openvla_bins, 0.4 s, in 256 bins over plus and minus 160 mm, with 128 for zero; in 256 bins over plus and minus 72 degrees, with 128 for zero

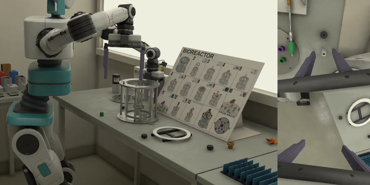R -61 -64 1605, -4 100 -2, 100 4 1, 128. L 67 42 2197, -4 97 24, 74 19 -65, 58. Base. Camera 607, 4 -97 -24

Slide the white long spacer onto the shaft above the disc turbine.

128 128 128 128 128 128 255 128 128 128 128 128 128 25 128 128 128
